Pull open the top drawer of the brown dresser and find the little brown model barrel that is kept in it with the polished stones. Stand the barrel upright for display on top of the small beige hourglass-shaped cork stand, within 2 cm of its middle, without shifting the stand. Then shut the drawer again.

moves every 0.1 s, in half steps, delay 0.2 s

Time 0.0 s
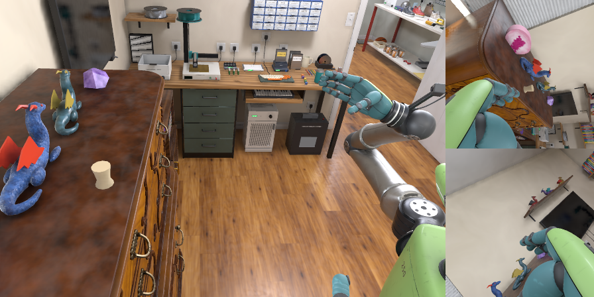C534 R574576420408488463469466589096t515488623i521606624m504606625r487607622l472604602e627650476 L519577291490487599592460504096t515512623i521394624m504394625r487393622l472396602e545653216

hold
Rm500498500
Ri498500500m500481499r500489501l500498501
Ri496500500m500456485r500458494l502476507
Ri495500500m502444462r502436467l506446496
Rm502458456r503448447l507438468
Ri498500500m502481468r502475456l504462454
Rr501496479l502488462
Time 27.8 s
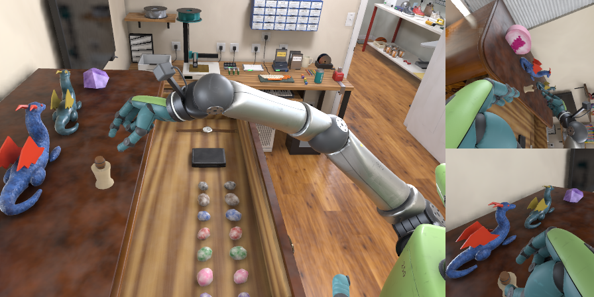C534 R453590383437569466443488581020t515522624i515571626m506544574r490540566l478539559e569598409 L519577290490487599592460504096t515512623i521394624m504394625r487393622l472396602e545653216

R580520534515478494500t501517496i502484495m500500498r500500498l501501498e560494596
R587524535517478496500t500503500i500496500m500500501r500500501l500500501
R590526534520478499500t499500501m500500501r500500501
R591526536521478501500t499496502i499504502m500500501r500500501l500500501
R596526538521478503500t501513497i502487496m500500498r500500498l501500498e578522584
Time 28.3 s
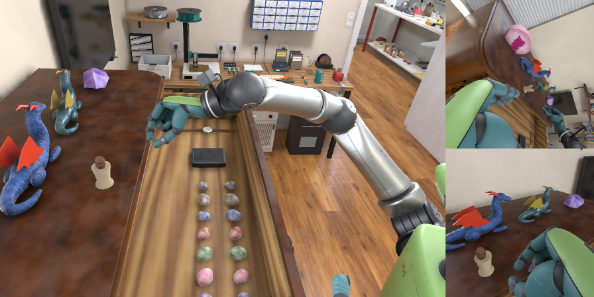C534 R473596392445576466429480567003t516534623i516559624m506544574r490540565l479539559e586598438 L519577291490487599592460504096t515512623i521394624m504394625r487393622l472396602e545653216

R600524538519476504500t500502501i500497501m499500500r500499500l501500500e583526581
R597522536518476506500t500502501m500500501r500500501e584534574
R595524537518478508500t499498502i499503502m500500501r500500501l500500501e584542568
R595524535519480510500t500503500i500496500
R594524533517480510500t500505500i500494500
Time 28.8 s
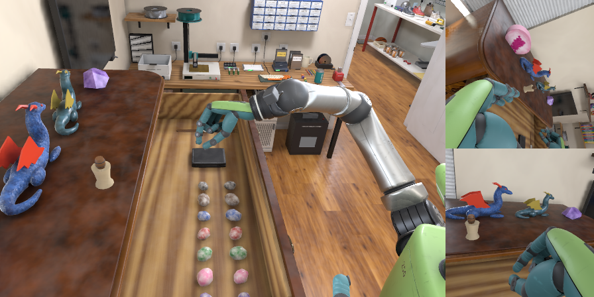C534 R497602401448580469419466548000t515535624i516558625m506544574r490540566l479539559e604604455 L519577291490487599592460504096t515512623i521394624m504394625r487393622l472396602e545653216

R597528534517480512500t500505500
R597532536517480512500t500504500i501495500
R593534535517482512500t500504499i501495499
R586538533518484514500t501514495i503484494m500500498r500500498l500500499
R578544533518486514500t502518493i503480492m500500497r500500497l501500497
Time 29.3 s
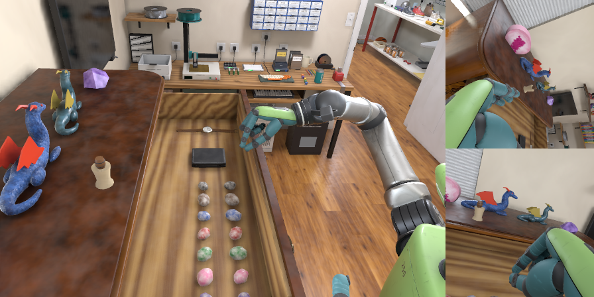C534 R526610412443578474418448524000t515540625i516553626m506544574r490540566l479539559e633626472 L519577291490487599592460504096t515512623i521394624m504394625r487393622l472396602e545653216

R570548532517488512500t501509497i501490496m500500497r500500497l501501497
R557556531517488510500t501504499i500496499m500500497r500500497
R542560531517490510500t500502499i499501500m500500497r500500497l500500498
R527562528517492510500t500503499m500500499r500501499l500500499
R514562525517492510500m500500502r500500501l500500501
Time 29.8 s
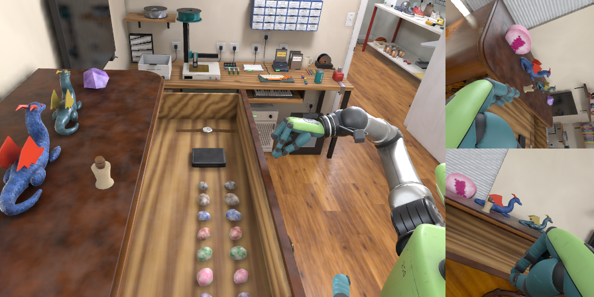C534 R543622420437575479423437507000t514539625i517549625m506544571r490540563l479540556e651644474 L519577291490487599592460504096t515512623i521394624m504394625r487393622l472396602e545653216

R501560522516494508500r500500503l500500502
R490554517514494505500m500500503l500500503e520528491
R476548512511496503500r500500502
R467540508507498502500
R455534503504498501500
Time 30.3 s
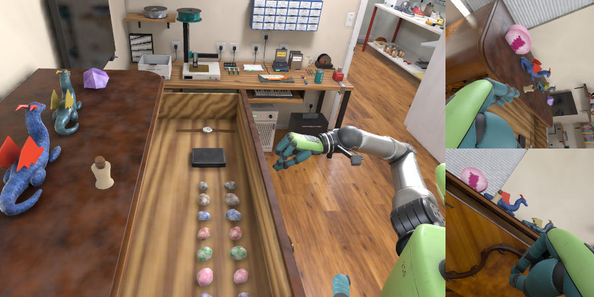C534 R545639427431571486429430491000t514539625i517550625m506544572r490540564l479540558e664658471 L519577291490487599592460504096t515512623i521394624m504394625r487393622l472396602e545653216

R442522498501500504500
R422512494499500504500
R402508495499500504500i500504501
R389508494499500504500t501505498
R389508494498502507500
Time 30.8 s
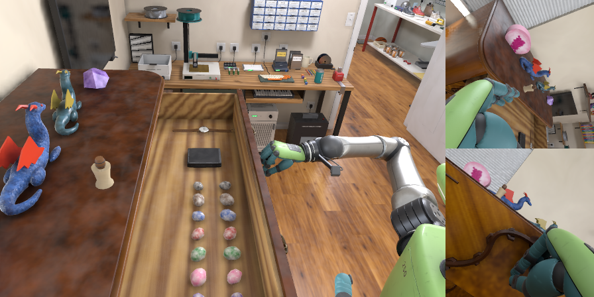C534 R533645427429569488432428488000t514537625i518547624m506543572r490540565l479540559e656651474 L520576291490487599592461504096t515512623i521394624m504394625r487393622l472396602e545653216

R391506493498502507500
R389504494499502506500t501507498i500504501e398474496
R387504494499502506500m500500499r500500499l500500499e397484492
R389504494498502509500i500505501m500500498r500500498l500500498e400500487
R391504493498502509500t501507498
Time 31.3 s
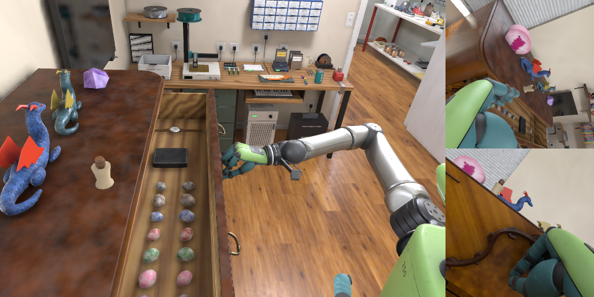C534 R504646426425565487436424489000t514536625i518545624m506544573r490540565l479540559e630640475 L520576291490487599592460504096t515512623i521394624m504394625r487393622l472396602e545653216

R389504494498502509500i500506501
R393504493498502507500m500500499r500501499
R402504495498502507500
R420504495t500507498i500506501m500500499l501500499
R437502497499502504500t500506498i500507501r500500499
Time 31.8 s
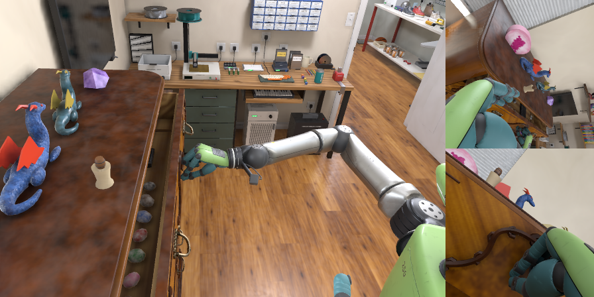C534 R474646424421560487441420490000t514535625i519545624m506544570r490541563l478540557e601643469 L519577291490487599592460504096t515512623i521394624m504394625r487393622l472396602e545653216

R452500497i500506501
R460500497499500502500i500506501m500500499
R465500498i500506501
R470500497i500506501
R479500497i500507501m500500499r500500499l500500499
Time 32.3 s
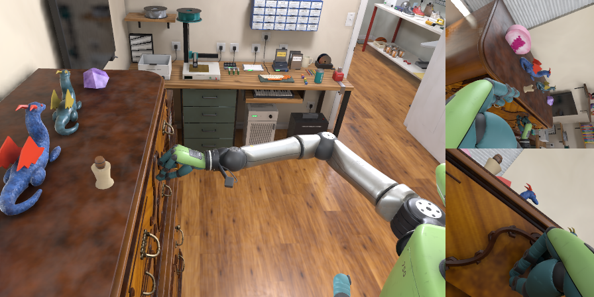C534 R460647423419558487443418490000t513536624i519545624m506544569r490541562l479540556e591646464 L519577291490487599592460504096t515512623i521394624m504394625r487393622l472396602e545653216

Ri500507501
Ri500507501
Ri500507501
Rt500505498i500507501
R491500498i500507501
R489500498i500507501
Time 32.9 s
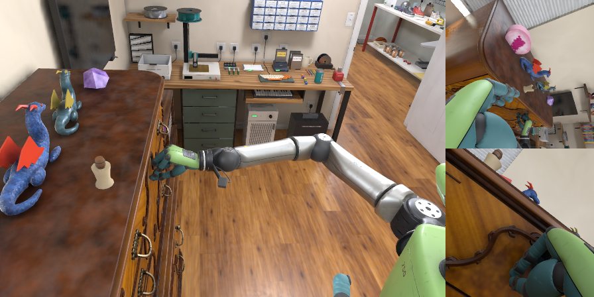C534 R458647423419558487443418491000t513536624i519546624m506544568r490541561l479540555e589646463 L519577291490487599592460504096t515512623i521394624m504394625r487393622l472396602e545653216

R487500499i500508501
R489500498
R491502498
R491502498t501504499
Rt501503499
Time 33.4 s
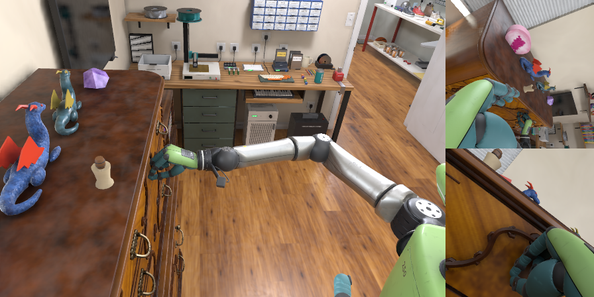C534 R456647423419557487443418491000t513537623i519547622m506544568r490541561l479540555e588646462 L519577291490487599592460504096t515512623i521394624m504394625r487393622l472396602e545653216

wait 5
R510500500i501506502
R527498500t501498500i501512504m500500502r500500502l500500501
R542492502t500489501i500516504m500500505r499501503l500500502e536490520
R550490504i499513502m500500506r499500504
R552490504t500487500i497513500r500500502l500500502
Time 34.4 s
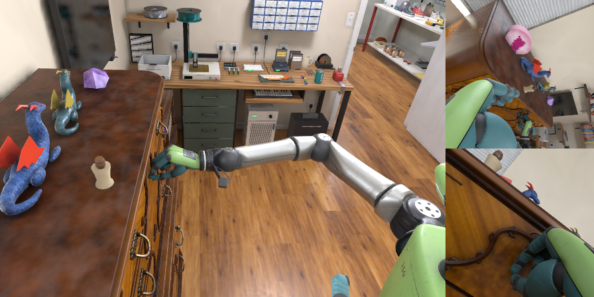C534 R460647423419557487443418491000t513537623i520555625m506544569r490541562l479540555e592645465 L519577291490487599592460504096t515512623i521394624m504394625r487393622l472396602e545653216

R552492504t501497500i498503499r500500502l500500502
R552492504t501495500i497506499r500500502
R552492504t501496501
R552492502t501491501i499509500r500499501l501500501
R550492502t501496500i499504500
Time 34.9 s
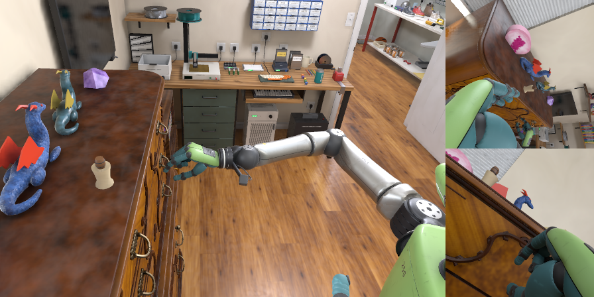C534 R473644424419557487443418491016t514525624i517568626m506544574r490541565l478540558e602644469 L519577291490487599592460504096t515512623i521394624m504394625r487393622l472396602e545653216

R544494504t500493500i499507500
R533496502t500491500i499509500
R519498502t500492500i500508500
hold
Rt501499500i500500499
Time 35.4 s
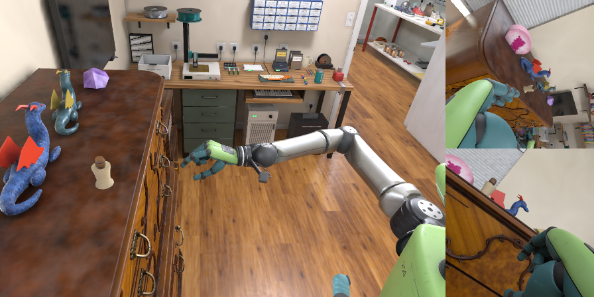C534 R486642425419557487443418491032t514515624i515579626m506544574r490540566l479540559e613644473 L519577291490487599592460504096t515512623i521394624m504394625r487393622l472396602e545653216

Ri500499500
hold
hold
hold
hold
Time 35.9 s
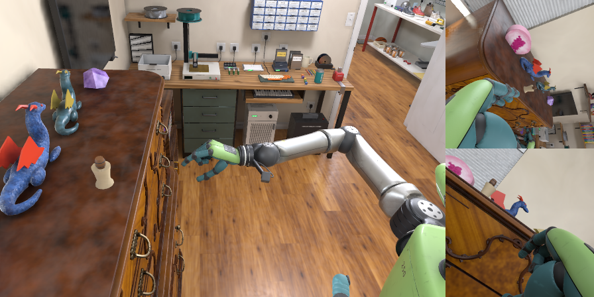C534 R486642425419557487443418491038t515510624i515583625m506544574r490540566l479540559e614644473 L519577291490487599592460504096t515512623i521394624m504394625r487393622l472396602e545653216

hold
hold
hold
hold
hold
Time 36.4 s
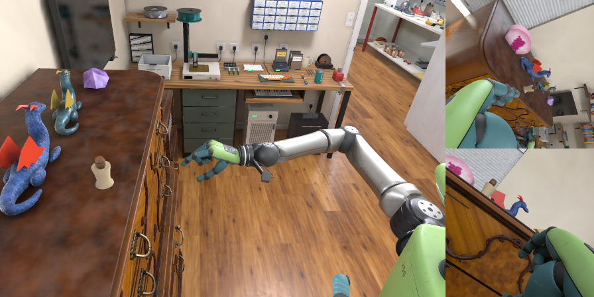C534 R486642425419557487443418491038t515510624i515583626m506544574r490540566l479540559e614644473 L519577291490487599592460504096t515512623i521394624m504394625r487393622l472396602e545653216

done
